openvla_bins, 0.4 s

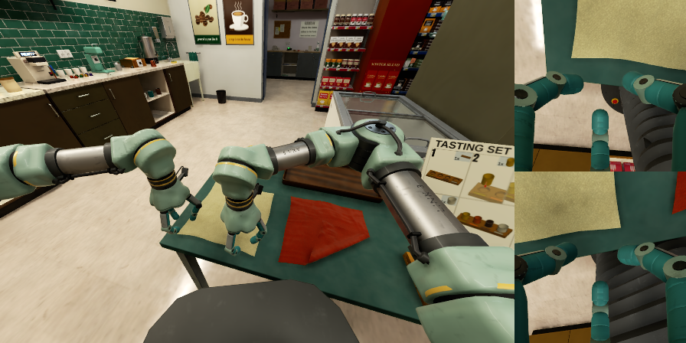R -39 186 467, -1 80 60, 53 51 -68, 42, tips 0 -33 146, 24 14 146, -24 14 146. L -227 146 510, 0 80 60, 92 -23 31, 41, tips 0 32 145, 23 -13 145, -23 -13 145. Base. Head -5 38. Camera 523, 0 -79 -62

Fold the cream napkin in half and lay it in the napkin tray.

125 139 137 129 126 126 83 128 129 129 130 129 129 126 129 129 124 142 138 128 126 128 83 128 131 129 134 125 130 122 125 130 128 128 128 128 128
